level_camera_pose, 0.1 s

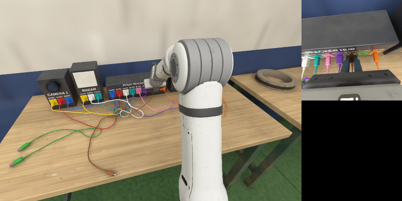R 6 470 715, -16 78 60, 97 0 25, 12. Base. Head -12 38. Camera 530, 0 61 79, 100 0 0
R501618429484578560597500525012 B500500500 E500500

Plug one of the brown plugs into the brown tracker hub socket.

R501618428484578560597500525022
